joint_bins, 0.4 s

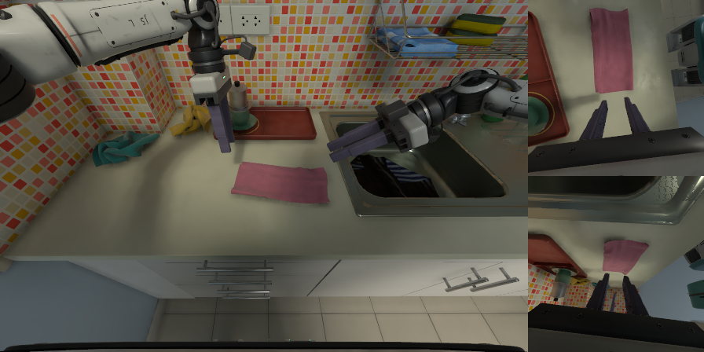R joints 103 59 -112 87 -28 61 -77, 506 -175 114, 3 81 -59, -100 8 6, 32. L joints 104 16 -100 59 -65 96 -50, 535 95 117, -17 -9 -98, -98 6 17, 40. Torso joints 361. Base. Head 0 49. Camera 148 0 427, 66 0 -75, 0 -100 0

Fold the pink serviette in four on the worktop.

130 113 133 123 113 137 94 63 133 130 127 131 120 131 109 79 127 128 128 128 128 128
